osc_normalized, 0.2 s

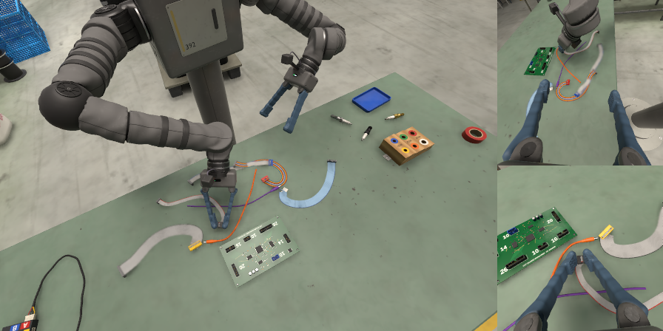R 611 -248 22, 56 -41 -71, -52 -85 8, 13. L 464 53 153, 19 -76 -63, -96 1 -29, 124. Camera 898 -252 692, -51 22 -83, 51 85 -9

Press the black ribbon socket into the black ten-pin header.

[0.001, -0.007, -0.012, -0.026, -0.052, -0.024, 0.85, 0.000, 0.000, 0.000, 0.000, 0.000, 0.000, -1.00]
